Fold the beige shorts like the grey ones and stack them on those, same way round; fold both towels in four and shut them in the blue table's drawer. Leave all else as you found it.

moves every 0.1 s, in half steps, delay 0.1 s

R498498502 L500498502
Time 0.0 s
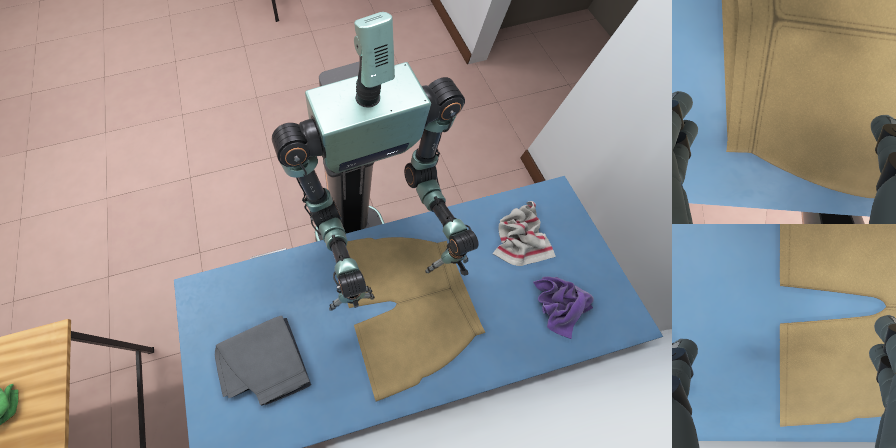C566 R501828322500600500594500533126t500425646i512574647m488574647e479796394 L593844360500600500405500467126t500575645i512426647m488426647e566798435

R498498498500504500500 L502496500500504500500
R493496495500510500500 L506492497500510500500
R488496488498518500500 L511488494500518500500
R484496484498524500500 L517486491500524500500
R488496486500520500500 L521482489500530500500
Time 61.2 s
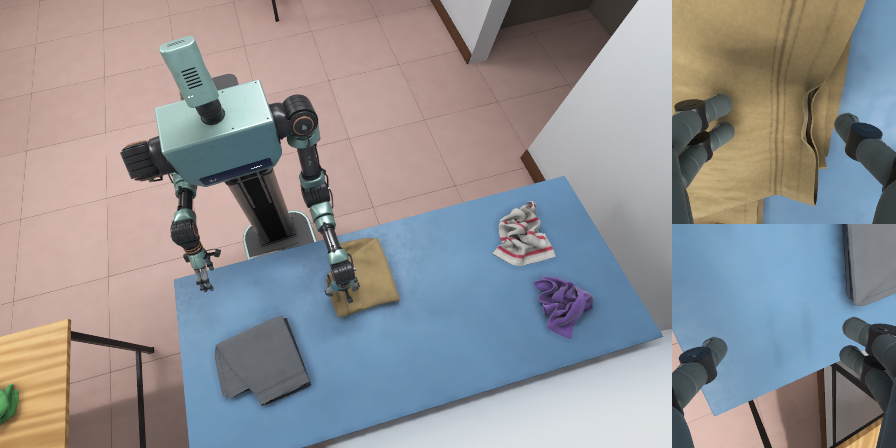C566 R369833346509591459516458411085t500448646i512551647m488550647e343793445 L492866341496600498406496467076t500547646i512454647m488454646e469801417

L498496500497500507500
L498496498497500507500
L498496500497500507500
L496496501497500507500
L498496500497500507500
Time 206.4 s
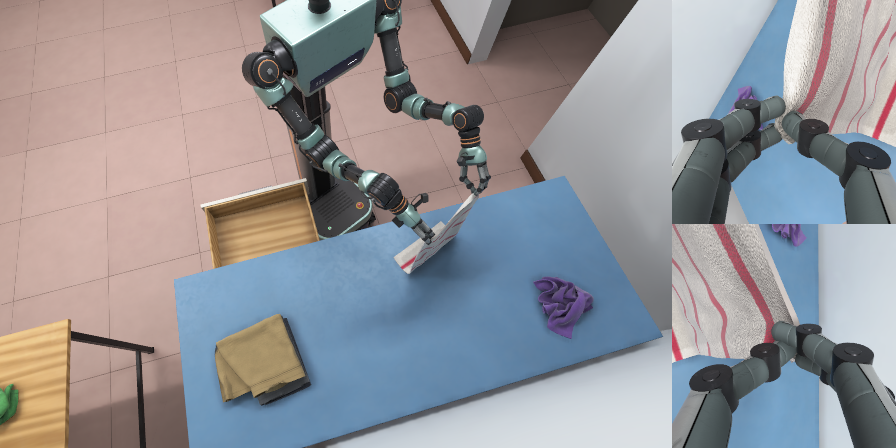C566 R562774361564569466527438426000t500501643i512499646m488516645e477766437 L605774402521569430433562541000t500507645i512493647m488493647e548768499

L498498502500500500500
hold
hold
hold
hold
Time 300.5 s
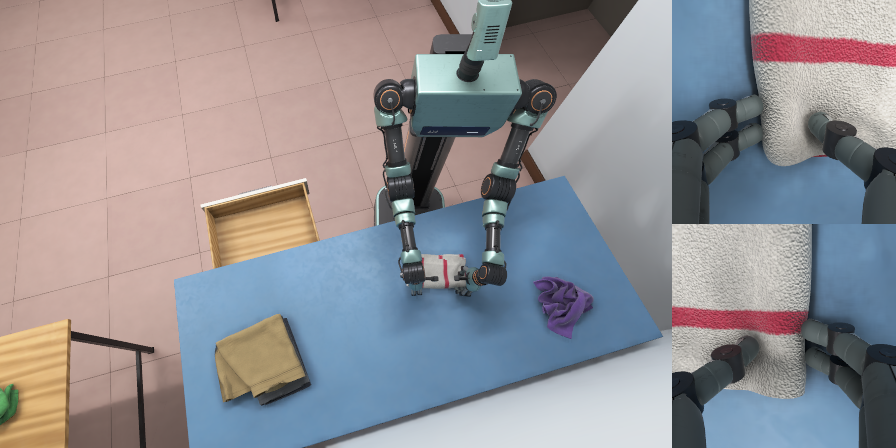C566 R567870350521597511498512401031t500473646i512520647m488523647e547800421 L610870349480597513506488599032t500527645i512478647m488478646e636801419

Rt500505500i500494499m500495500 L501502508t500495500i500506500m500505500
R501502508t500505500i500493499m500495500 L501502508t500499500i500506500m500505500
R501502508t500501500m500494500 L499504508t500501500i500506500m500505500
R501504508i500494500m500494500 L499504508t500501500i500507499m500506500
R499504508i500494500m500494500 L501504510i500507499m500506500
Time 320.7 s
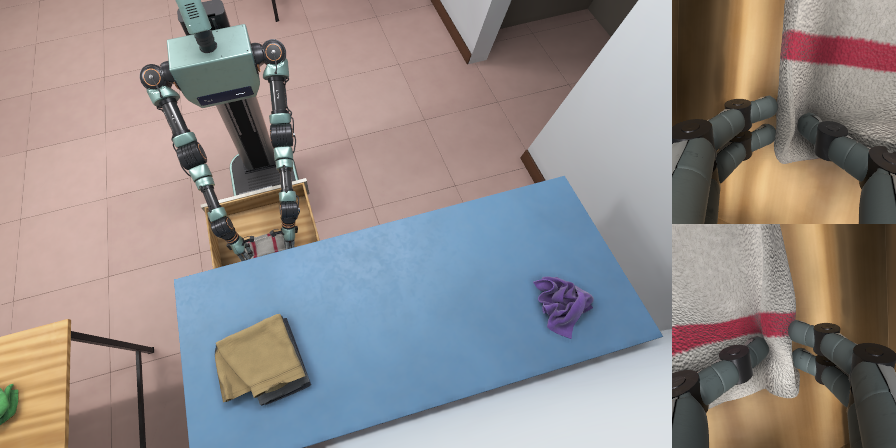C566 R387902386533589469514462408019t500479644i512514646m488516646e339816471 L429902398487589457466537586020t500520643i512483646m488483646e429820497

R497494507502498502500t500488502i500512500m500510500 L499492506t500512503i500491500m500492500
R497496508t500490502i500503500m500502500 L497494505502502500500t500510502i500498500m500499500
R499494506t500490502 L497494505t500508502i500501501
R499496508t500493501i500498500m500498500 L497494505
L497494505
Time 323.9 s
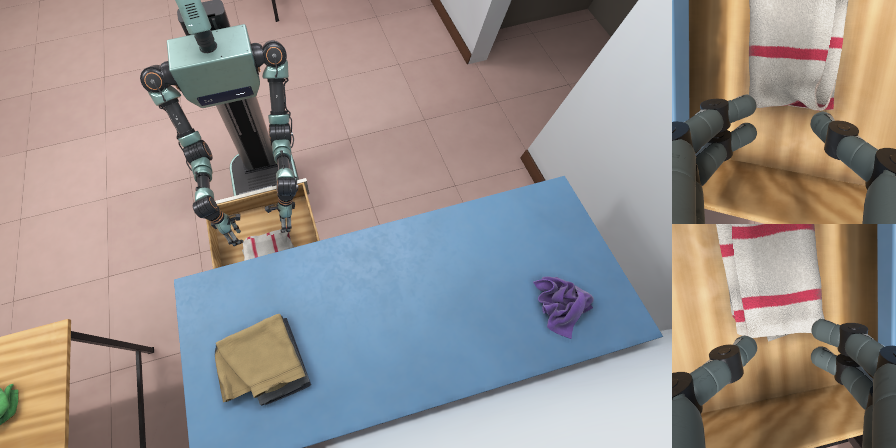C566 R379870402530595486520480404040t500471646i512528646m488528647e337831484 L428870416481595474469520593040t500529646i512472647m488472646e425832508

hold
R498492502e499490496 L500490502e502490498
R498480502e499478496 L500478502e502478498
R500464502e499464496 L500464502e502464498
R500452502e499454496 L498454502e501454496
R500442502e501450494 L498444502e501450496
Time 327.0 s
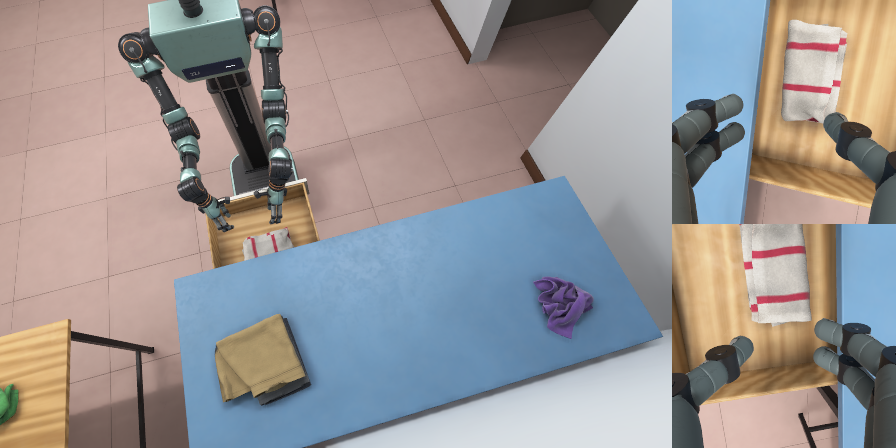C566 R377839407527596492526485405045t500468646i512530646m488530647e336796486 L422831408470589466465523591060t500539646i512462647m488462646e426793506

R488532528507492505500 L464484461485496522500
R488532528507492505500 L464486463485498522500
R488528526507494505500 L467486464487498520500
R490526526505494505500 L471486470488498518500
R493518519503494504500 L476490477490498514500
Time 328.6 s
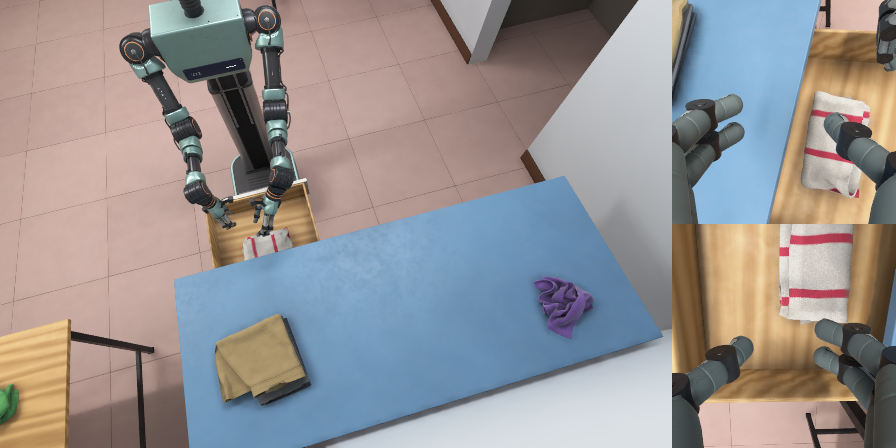C566 R377850413522598501535493406045t500468646i512530646m488530647e340799487 L415827394453574452456527585060t500539646i512462647m488462646e431789500

B521519508
B525522510
B528525511
B531528513
B534530514
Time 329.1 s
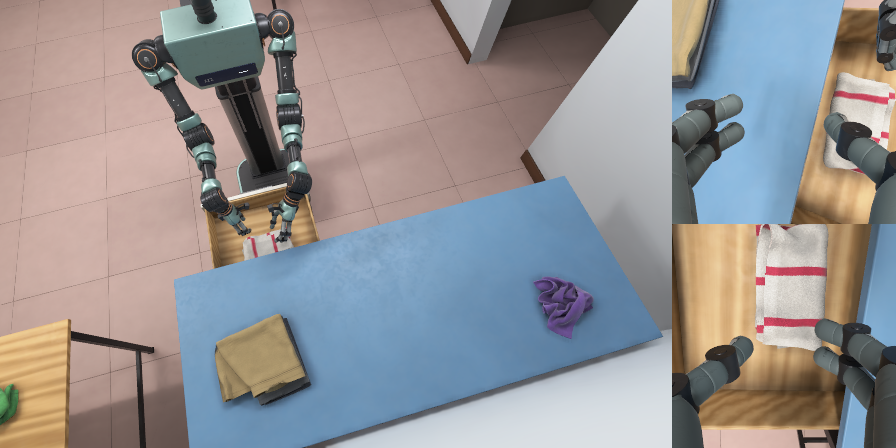C566 R393850406522598501537493408045t500468646i512530646m488530647e353799479 L432827387455574451453527584060t500539646i512462647m488462646e444789495

L501498504 B538534516
B540536516
B542538517
B545540519
B547543520
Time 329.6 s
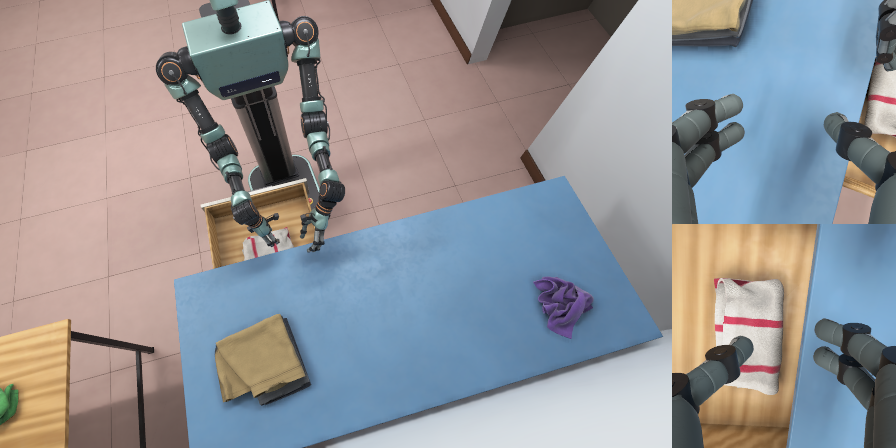C566 R428850392522598503543493410045t500468646i512530646m488530647e386800461 L468827376458574448448527581060t500539646i512462647m488462646e476789483

B549545520
B550546520
B553548522
B555550523
B556551523
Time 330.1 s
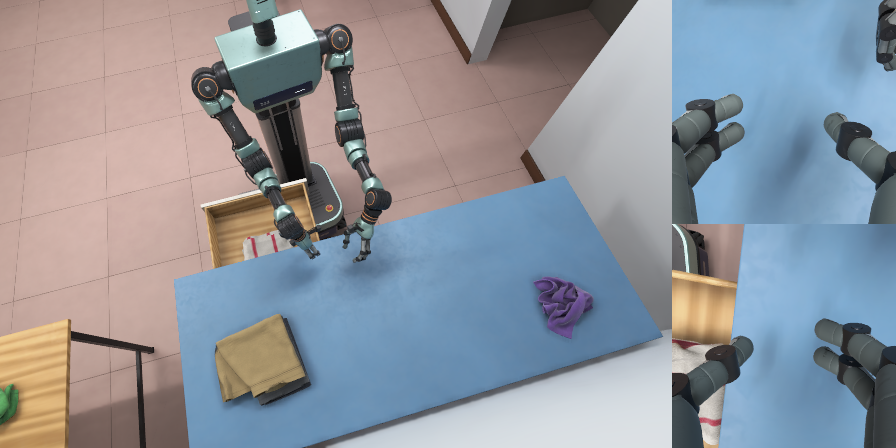C566 R466850380522598504549493413045t500468646i512530646m488530647e416800448 L507827367461574445443527577060t500539646i512462647m488462646e505789475

B557552523
B557553524
B557553524
B559554525
B559553524
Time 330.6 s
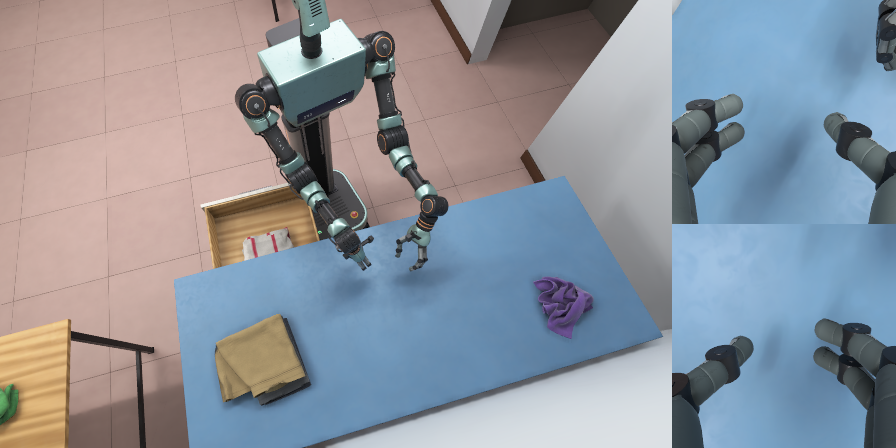C566 R515850368521598506556493418045t500468646i512530646m488530647e460800432 L557827359466574442436527572060t500539646i512462647m488462646e546789466

B559554524
B558553524
B557552524
B558552524
B555550522
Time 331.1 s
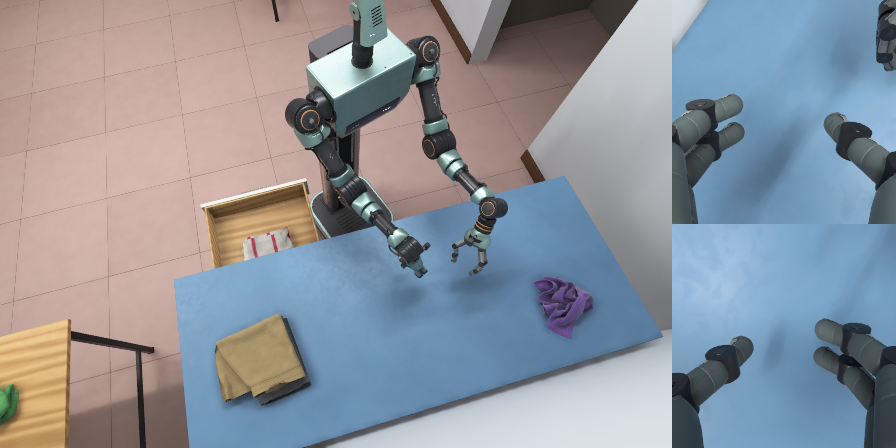C566 R567850360520598508563493423045t500468646i512530646m488530647e506800419 L609827354471574439430527566060t500539646i512462647m488462646e588789461

B554550523
B553549522
B550546521
B550545520
B547543519
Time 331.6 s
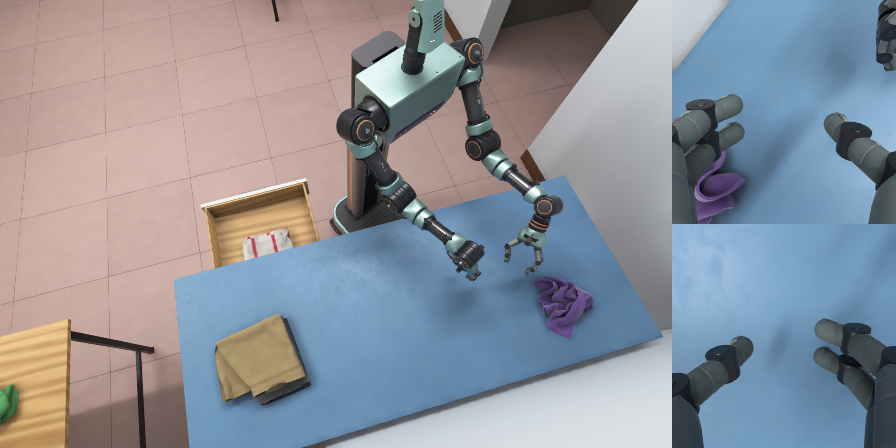C566 R619850358519598509570493429045t500468646i512530646m488530647e557800410 L661827355477574437425527560060t500539646i512462647m488462646e635790459

B544540518
B542538518
B539535516
B537533515
B534530514
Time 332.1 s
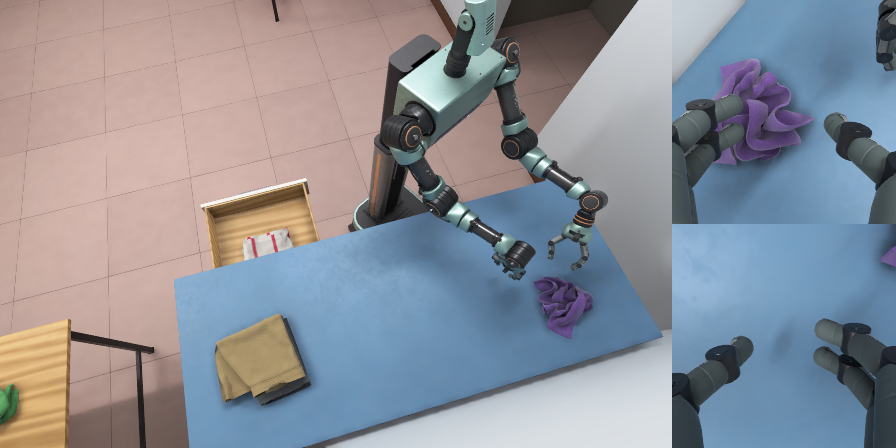C566 R656850358519598511574493433045t500468646i512530646m488530647e590800407 L699827359480574436421527555060t500539646i512462647m488462646e665790460

B530527513
B527524511
B524521509
B521519508
B517516507
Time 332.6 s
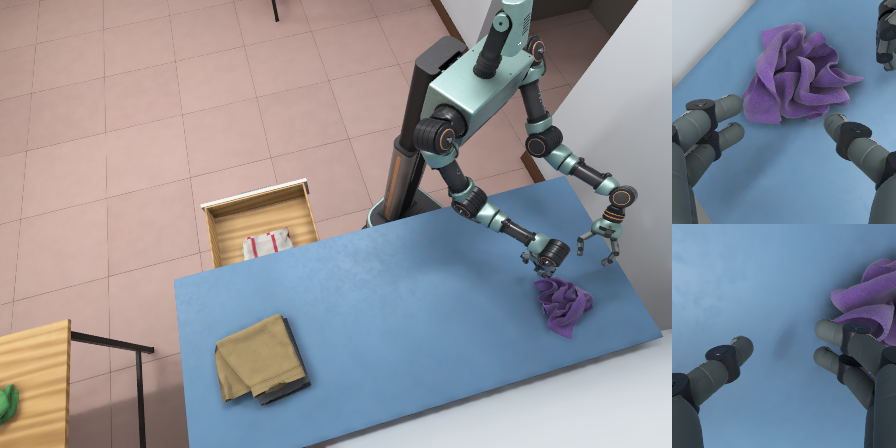C566 R681850360518598511577493436045t500468646i512530646m488530647e611800405 L724827362483574435419527552060t500539646i512462647m488462646e684790462

B513512506
B510508504
B506505503
hold
hold
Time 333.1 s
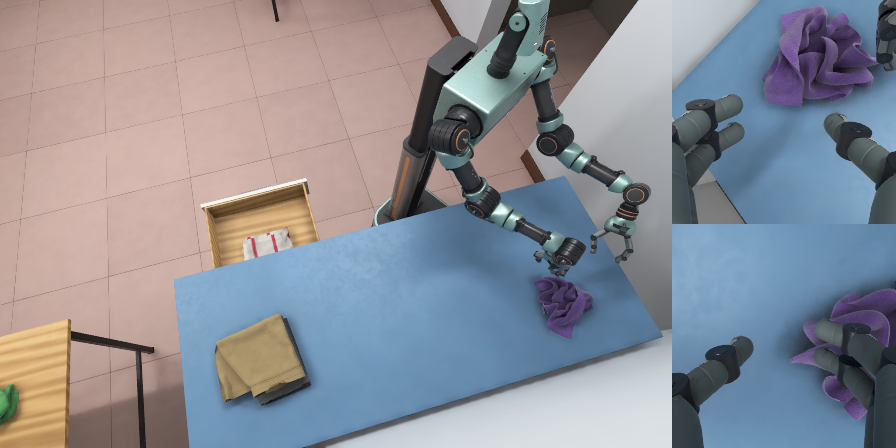C566 R690850361518598512578493438045t500468646i512530646m488530647e618800405 L733827364484574435418527550060t500539646i512462647m488462646e690790463

Rt500501500i500499500m500499500
R495498497500506500500t500503500i500498500m500498500
R497498492498512500500t500512497i500491498m500491498
R496500488498520500500t500503500i500499500m500498500
R494502487498526502500t500511497i500491498m500491498
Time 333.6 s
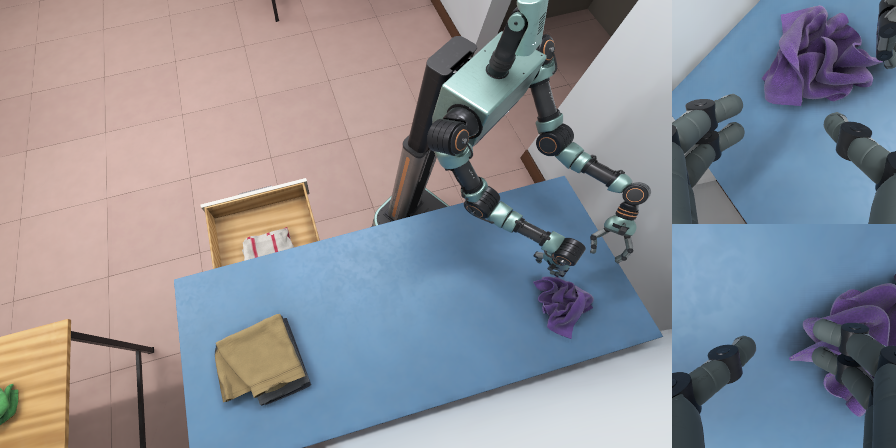C566 R690850360519598511575493435038t500472645i512528646m488527646e618800405 L733827364484574435418527550060t500539646i512462647m488462646e690789463

R490504483498530502500t500497501i500501501m500501501
R491506483498532500500i500501501
R494510485498534500500
R494512485498534502500
R494514487496534503500
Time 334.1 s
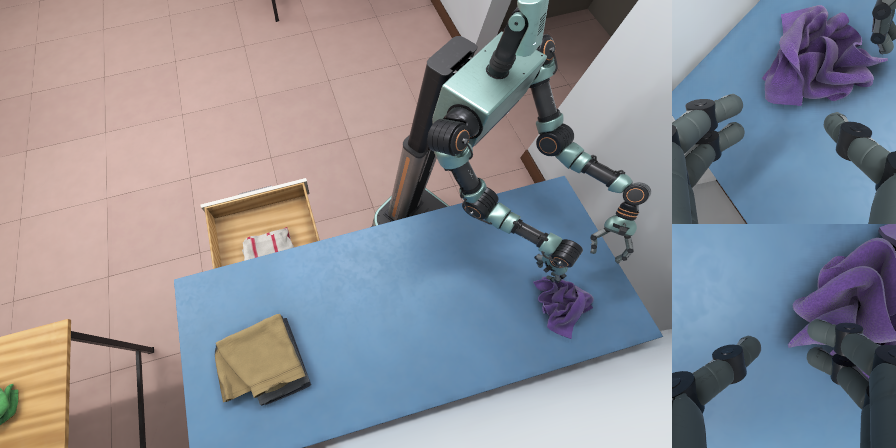C566 R688851355519598504556493417035t500473645i512526646m488525647e617801405 L733827364484574435418527550060t500539646i512462647m488462646e690789463

R496514486496534503500
R499516490498534500500
R501518490498532500500
R501526490498532502500
R501532490498532502500
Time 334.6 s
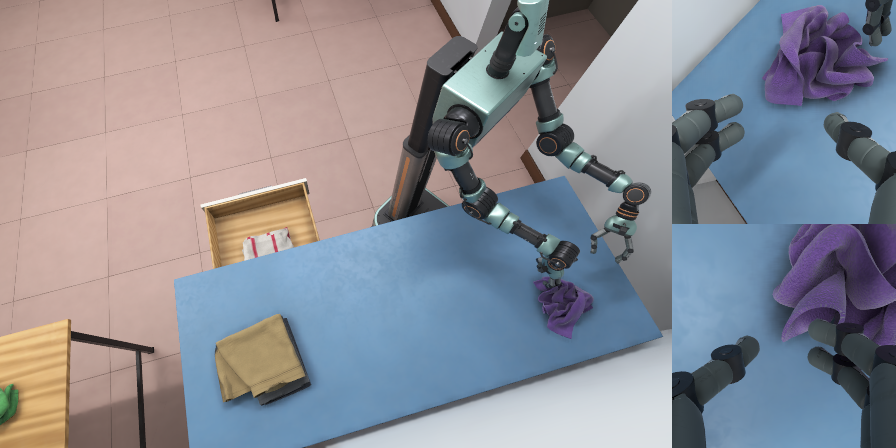C566 R688857351518598496526492404036t500473645i512526647m488526647e617800405 L733827364484574435418527550060t500539646i512462647m488462646e690789463

R501536492498530502500
R501536496498524502500
R502536498500514500500
R502534502500506500500
R502528502
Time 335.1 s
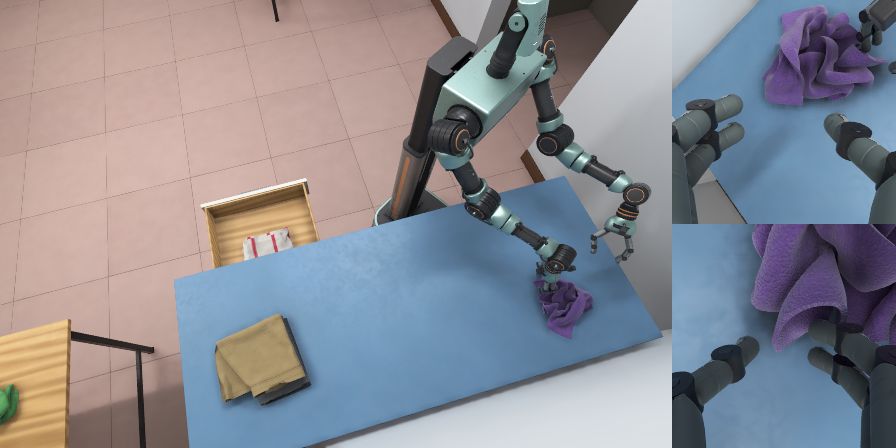C566 R689867349515599493506492401036t500473645i512526647m488526647e618799403 L733827364484574435418527550060t500539646i512462647m488462646e690789463

R504520501
hold
R498502502
hold
hold
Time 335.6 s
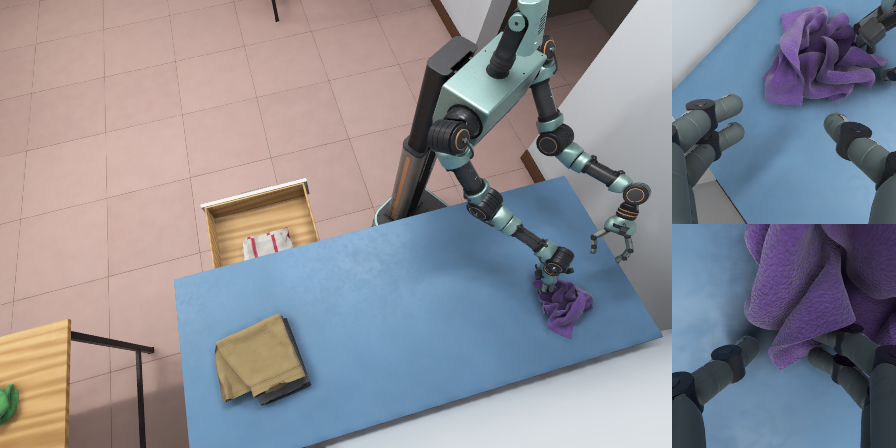C566 R689870349514599492505491401036t500473645i512526647m488526647e619798402 L733827364484574435418527550060t500539646i512462647m488462646e690789463

hold
hold
hold
R501500504
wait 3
R498500500t500505500i500495500m500495500
R498502498
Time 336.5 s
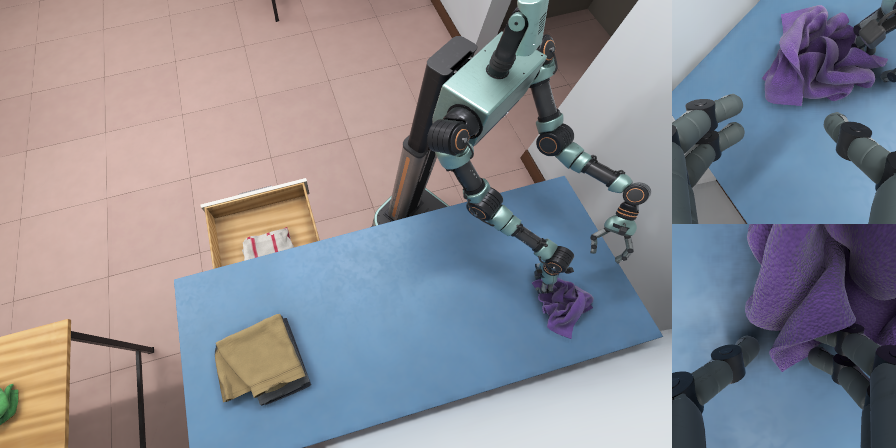C566 R690871349514599492505491401034t500474645i512525646m488525647e619798402 L733827364484574435418527550060t500539646i512462647m488462646e690789463

R498502498t500505500i500495500m500495500
R498502498t500505500i500496500m500495500
Rt500505500i500496500m500495500
R498500498t500505500i500496500m500494499
Rt500505500i500496500m500494499
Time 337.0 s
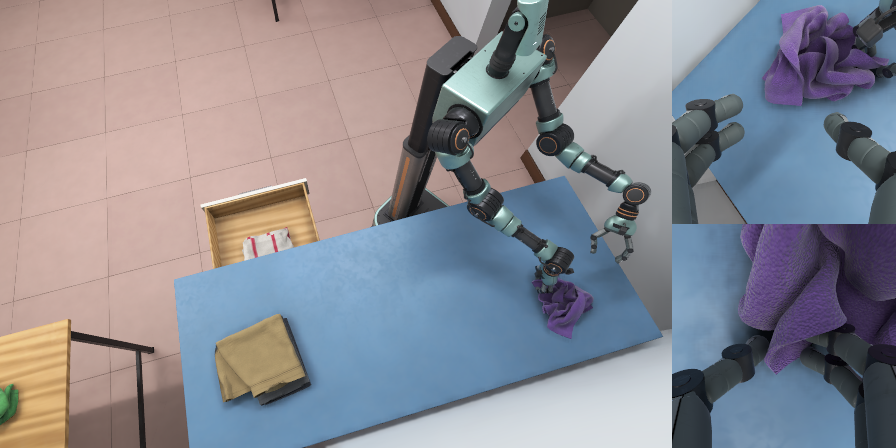C566 R690871348515599492505491401019t500482645i512519646m488518647e620797401 L733827364484574435418527550060t500539646i512462647m488462646e690789463

R498500498t500505500i500496501m500495500
Rt500505500m500496500
R498502498t500505500i500496500m500496500
R498502498t500505500i500495500m500495500
Rt500505500m500495500
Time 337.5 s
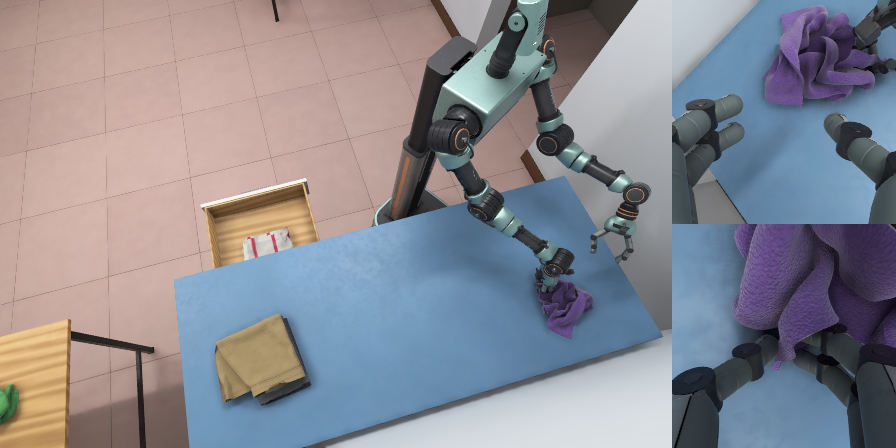C566 R690871348515599492505491401009t500488646i512515646m488513647e620797401 L733827364484574435418527550060t500539646i512462647m488462646e690789463

R498502500t500505500i500496500m500495500
R498502500t500506500i500495500m500494500
Rt500506499
Rt500507499i500495500m500494499
Rt500502499i500495500m500498499
Ri500494500
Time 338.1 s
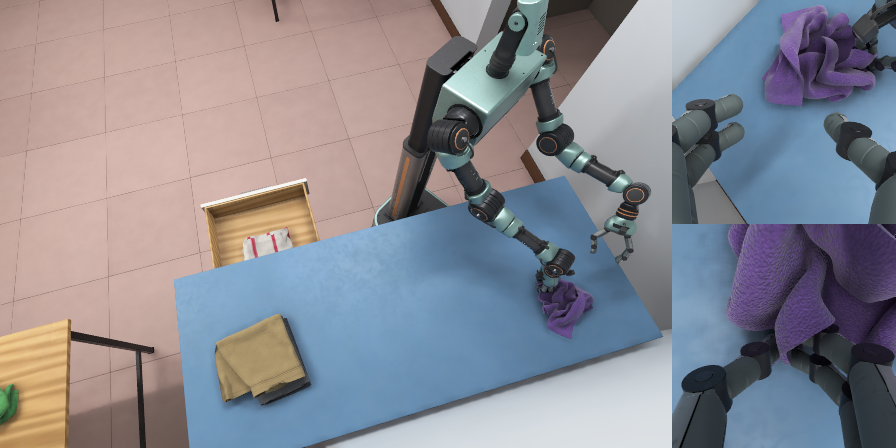C566 R690871347515599492505491401000t500492647i512509647m488509648e620796400 L733827364484574435418527550060t500539646i512462647m488462646e691789463

Rt500504498i500499499m500497498
Rt500514494i500492496m500489496
R496504503t500524487i500484492m500482492
Rt500530481i500478489m500476488
hold
Rm500477488
R496500501
R492490503500498500500
R486478504
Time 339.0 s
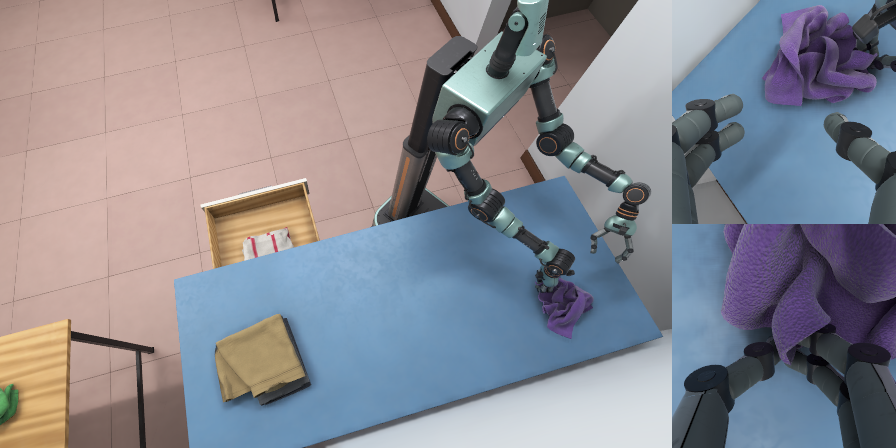C566 R690871347515599492506491401000t500495646i512508646m488506647e620796400 L733827364484574435418527550060t500539646i512462647m488462646e691789463

R479464505500496500500
R472454504500496500500
R462458503500494502500
R458466502
R449472497499496504500
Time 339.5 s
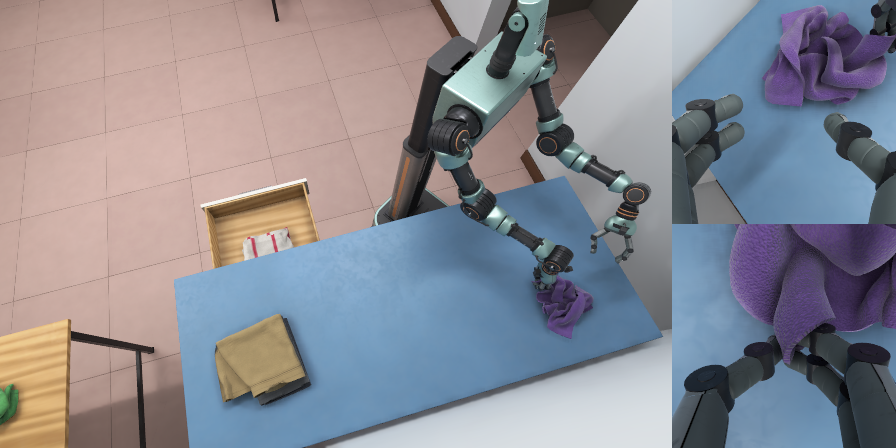C566 R683862348514599493510491401000t500495646i512508646m488506647e615801404 L733827364484574435418527550060t500539646i512462647m488462646e690789463

R443476494499496504500
R436480491501496504500
R434484491501496504500
R434488489501496504500
R434492491499496504500
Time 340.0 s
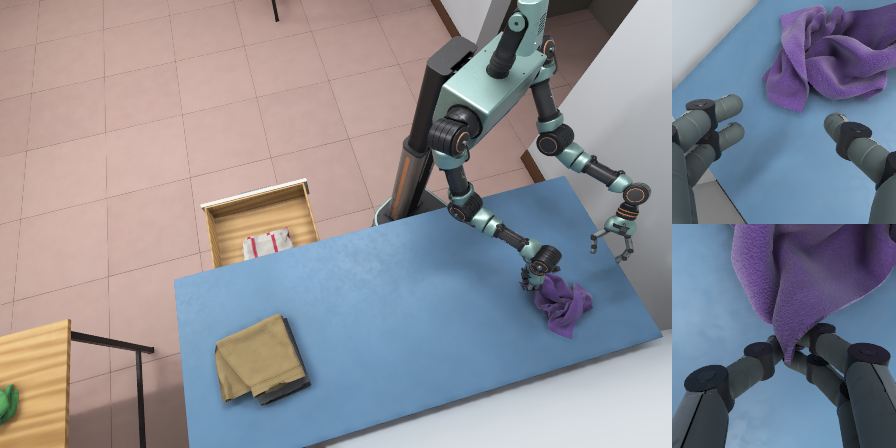C566 R668857346512599493513491401000t500495646i512508646m488506647e605807405 L733827364484574435418527550060t500539646i512462647m488462646e690789463

R436496491
R436498491
R438498491500500502500
R438498493
R438498493501500504500
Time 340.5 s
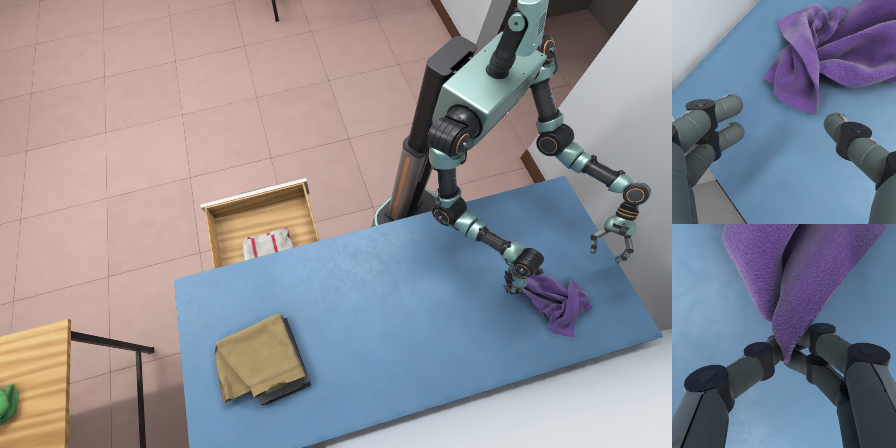C566 R650856342510599492515491402000t500495646i512508646m488506647e589811402 L733827364484574435418527550060t500539646i512462647m488462646e691789463

R436500491
R438500491
R436500493
R436500491500500502500
R438500491
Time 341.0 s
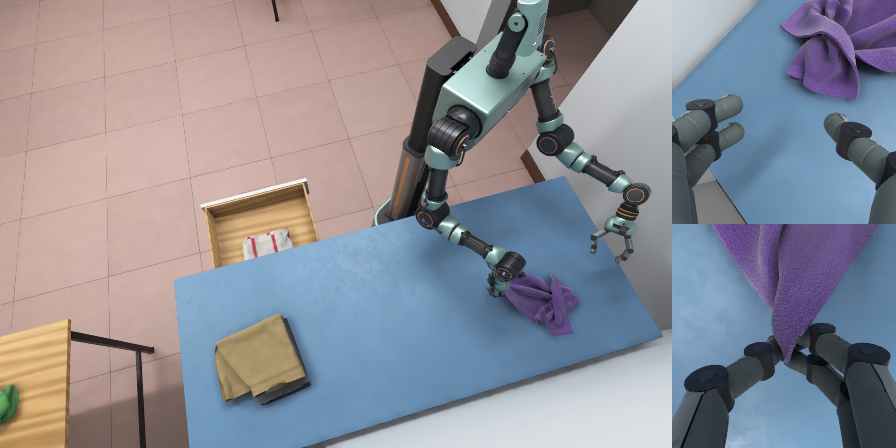C566 R636857340508599493515491402000t500495646i512508646m488506647e576811400 L733827364484574435418527550060t500539646i512462647m488462646e691789463

R442500490
R445502494498500502500
R457502496
R467500497
R484498498
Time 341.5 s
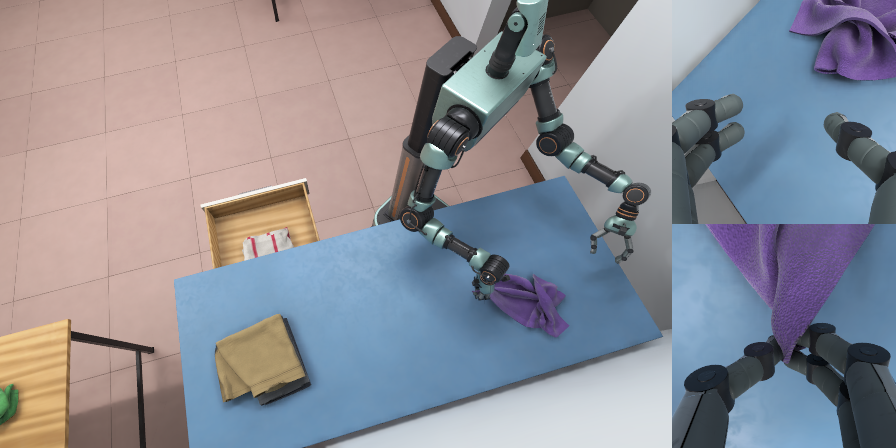C566 R622858337507599492515491402000t500495646i512508646m488506647e561808396 L733827364484574435418527550060t500539646i512462647m488462646e691789463

R494498501
hold
hold
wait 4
L497504507
L493514509502502500500
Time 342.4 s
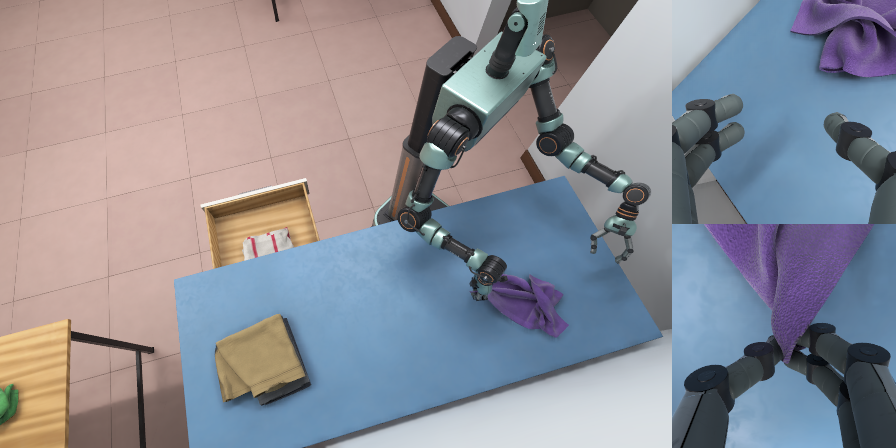C566 R621858337507599492515491402000t500495646i512508646m488506647e559807396 L733827364484574435418527550060t500539646i512462647m488462646e691789463

L488524514504502499500
L486528516504502499500
L483534519506502501500
L483536519506504501500
L482536517506504501500
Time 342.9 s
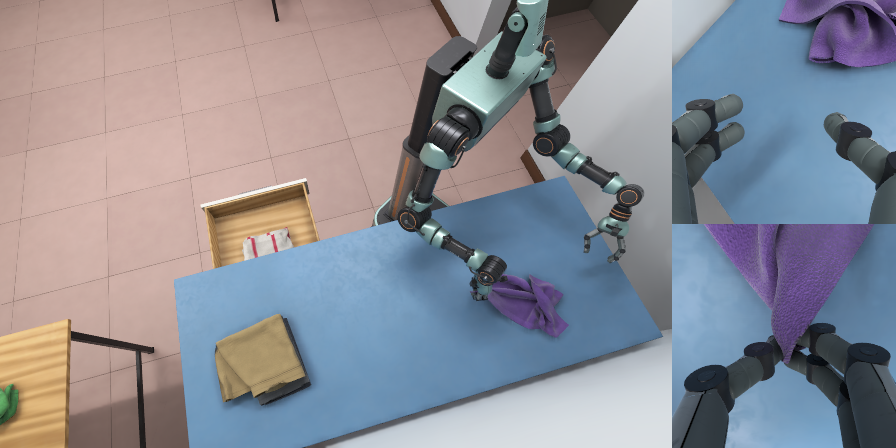C566 R621858337507599492515491402000t500495646i512508646m488506647e559807396 L730834366483576437419525553060t500539646i512462647m488462646e688792464

L484534516
L486526514504502499500
L490518512
L495508507
hold
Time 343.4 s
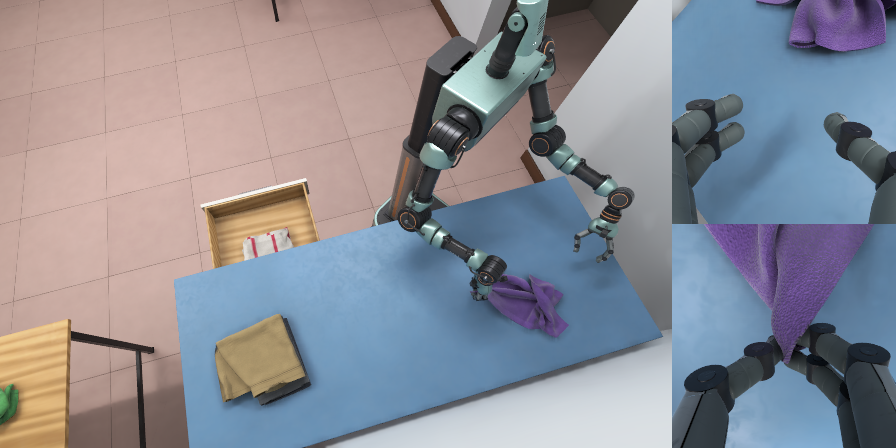C566 R621858337507599492515491402000t500495646i512508646m488506647e559807396 L726842370482579441420523555060t500539646i512462647m488462646e686794466

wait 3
L501498504
L501498506
hold
L501498504
hold
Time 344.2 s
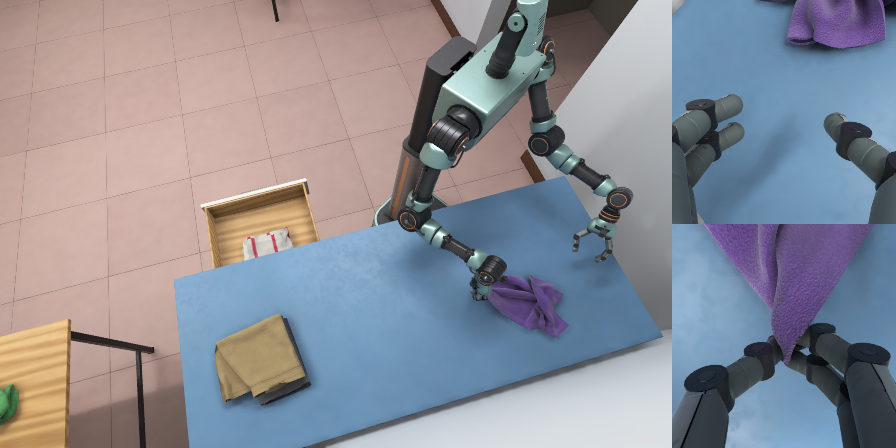C566 R621858337507599492515491402000t500495646i512508646m488506647e559807396 L726843370482579441420523555060t500539646i512462647m488462646e686795466

hold
B501498496
B503492486
B506482470
B508472454
B510465441
